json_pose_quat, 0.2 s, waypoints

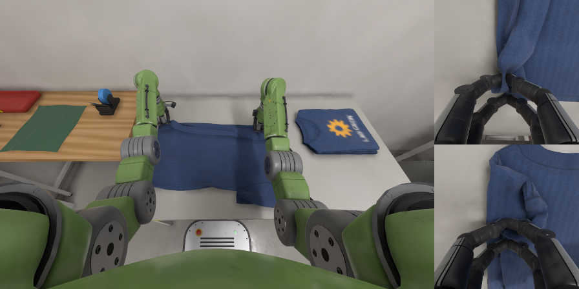R 604 -220 32, 0 0 -100, -100 -2 0, 0, tips 19 -5 146, 18 6 146, -18 6 146, -18 -4 146. L 643 285 37, 0 0 -100, -100 -2 0, 0, tips 19 3 147, 18 -10 147, -18 -3 147, -18 6 147. Base. Head 0 58. Camera 104 0 678, 53 0 -85, 0 -100 0
{"right": {"position": [0.604, -0.220, 0.032], "rotation": [0.002, 0.715, -0.699, 0.001], "gripper": 0.000, "thumb": [0.019, -0.005, 0.146], "index": [0.018, 0.006, 0.146], "middle": [-0.018, 0.006, 0.146], "ring": [-0.018, -0.004, 0.146]}, "left": {"position": [0.643, 0.285, 0.037], "rotation": [0.001, -0.714, 0.700, 0.001], "gripper": 0.000, "thumb": [0.019, 0.003, 0.147], "index": [0.018, -0.010, 0.147], "middle": [-0.018, -0.003, 0.147], "ring": [-0.018, 0.006, 0.147]}, "base": [0.000, 0.000, 0.000], "head": [0.000, 1.013]}

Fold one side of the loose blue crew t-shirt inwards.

{"right": {"position": [0.603, -0.219, 0.035], "gripper": 0.036, "thumb": [0.019, -0.027, 0.146], "index": [0.018, 0.027, 0.147], "middle": [-0.018, 0.028, 0.147], "ring": [-0.018, -0.028, 0.146]}, "left": {"thumb": [0.019, -0.030, 0.124], "index": [0.018, 0.034, 0.115], "middle": [-0.018, 0.040, 0.111], "ring": [-0.018, -0.037, 0.112]}, "head": [-0.002, 1.013]}
